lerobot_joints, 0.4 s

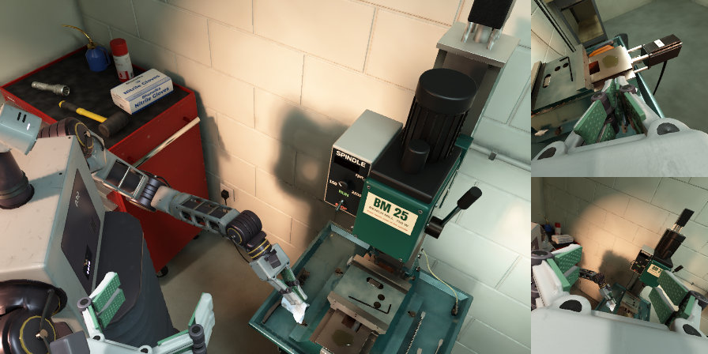R joints 28 59 43 123 -49 87 -9, 321 -330 1511, 42 89 -16, 91 -41 6, 112. L joints 20 20 -40 108 -146 55 -5, 578 -60 954, 51 -64 -58, -78 -63 1, 4. Torso joints 418. Camera 402 -612 1992, 11 69 -71, 99 -16 1
{"right_j1.pos": 28.1, "right_j2.pos": 58.7, "right_j3.pos": 43.4, "right_j4.pos": 122.6, "right_j5.pos": -48.6, "right_j6.pos": 86.6, "right_j7.pos": -9.0, "right_grip.pos": 100, "left_j1.pos": 20.0, "left_j2.pos": 19.7, "left_j3.pos": -40.1, "left_j4.pos": 108.2, "left_j5.pos": -145.6, "left_j6.pos": 54.9, "left_j7.pos": -5.3, "left_grip.pos": 4, "t1.pos": 417.9}

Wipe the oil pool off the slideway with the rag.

{"right_j1.pos": 28.1, "right_j2.pos": 58.8, "right_j3.pos": 43.5, "right_j4.pos": 122.7, "right_j5.pos": -48.5, "right_j6.pos": 86.5, "right_j7.pos": -8.9, "right_grip.pos": 100, "left_j1.pos": 31.7, "left_j2.pos": 8.9, "left_j3.pos": -42.7, "left_j4.pos": 93.5, "left_j5.pos": -146.2, "left_j6.pos": 56.8, "left_j7.pos": -5.3, "left_grip.pos": 4, "t1.pos": 417.9}
